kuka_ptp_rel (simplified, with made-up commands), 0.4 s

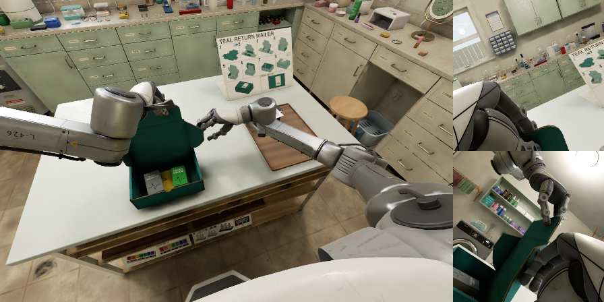R joints 31 42 -39 76 -42 55 86, 615 -112 938, 10 69 -71, 10 71 70, 29, tips 15 28 134, 25 72 135, 7 74 135, -11 44 71. L joints 94 49 -105 128 18 -69 130, 623 2 1076, 32 -27 -91, -94 -1 -33, 0, tips 17 -44 134, 26 -57 136, 7 -57 135, -11 -57 131. Torso joints 759. Base. Head -19 51. Camera 126 -26 1452, 60 -20 -78, -32 -95 0

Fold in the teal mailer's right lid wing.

R: PTP_REL {A1 -8.23, A2 1.90, A3 -1.25, A4 18.31, A5 -9.12, A6 -25.94, A7 9.91}
R: GRIP(29.7)
R: SET_index({index_x 0.3, index_y 0.9, index_z 0.8})
L: PTP_REL {A1 -0.09, A2 -0.03, A3 -0.01, A4 -0.02, A5 -0.08, A6 -0.02, A7 0.01}
L: GRIP(0.5)
L: SET_index({index_x 0.8, index_y -1.9, index_z 1.5})
L: SET_ring({ring_x 0.4, ring_y -1.1, ring_z 0.0})
